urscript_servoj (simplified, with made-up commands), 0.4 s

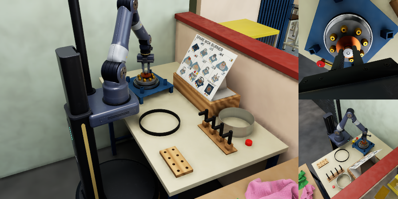R joints -38 38 99 0 43 163, 379 255 154, -1 0 -100, 82 -57 0, 24. Torso joints 583. Base. Camera -369 -1248 965, 39 76 -53, 88 -47 -2
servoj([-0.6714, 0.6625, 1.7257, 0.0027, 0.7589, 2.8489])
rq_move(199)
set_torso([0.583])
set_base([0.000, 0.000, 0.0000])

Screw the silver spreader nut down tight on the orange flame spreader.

servoj([-0.6748, 0.6626, 1.7255, -0.0072, 0.7577, 2.8571])
rq_move(174)
